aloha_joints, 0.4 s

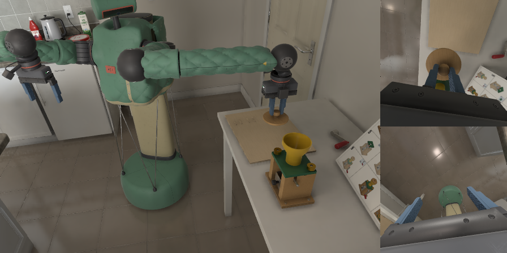R joints 113 29 -87 103 -68 98 -103, 684 1 361, 0 0 -100, 0 -100 0, 110. L joints 108 6 87 98 72 89 -85, 496 831 254, 0 0 -100, -34 94 0, 26. Torso joints 599. Base. Camera 1396 777 824, -77 -25 -58, -25 97 -8
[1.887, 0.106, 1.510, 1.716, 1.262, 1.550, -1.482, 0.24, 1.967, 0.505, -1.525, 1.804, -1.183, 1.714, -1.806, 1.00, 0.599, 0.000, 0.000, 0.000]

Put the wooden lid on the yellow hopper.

[1.914, 0.175, 1.490, 1.441, 1.247, 1.627, -1.293, 0.13, 1.967, 0.505, -1.525, 1.804, -1.183, 1.714, -1.806, 1.00, 0.599, 0.000, 0.000, 0.000]
